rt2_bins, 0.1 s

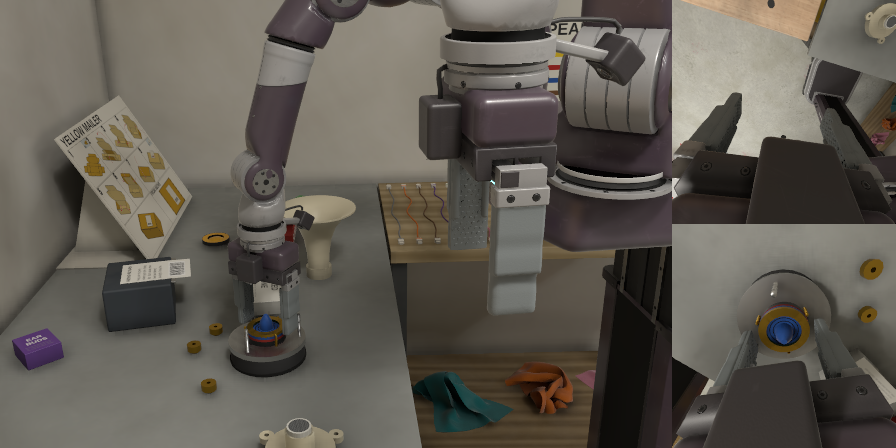R 446 -58 885, 0 0 -100, 83 -57 0, 68. L 277 461 1195, -1 0 -100, 0 -100 0, 94. Base. Camera 416 905 1399, -7 -93 -36, -100 9 -3

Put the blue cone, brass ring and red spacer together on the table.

0 128 128 126 128 128 128 70 128 128 128 128 128 128 0 128 128 128
